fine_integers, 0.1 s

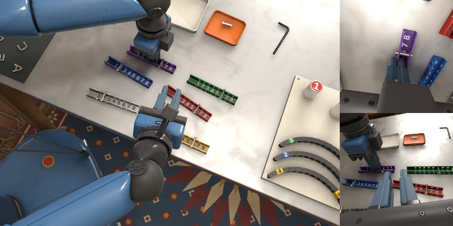R 492 -43 97, 60 69 -41, 76 -66 -1, 17. L 517 102 16, 0 0 -100, -79 -61 0, 2. Camera 346 -296 792, 17 29 -94, 90 -44 3
49161,-4304,9740,-21008,-9506,-13598,1709,51730,10239,1555,28192,-13824,-54,184

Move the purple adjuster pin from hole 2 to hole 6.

49140,-4302,9753,-21026,-9507,-13595,1709,51635,10287,1406,28203,-13825,-61,1684
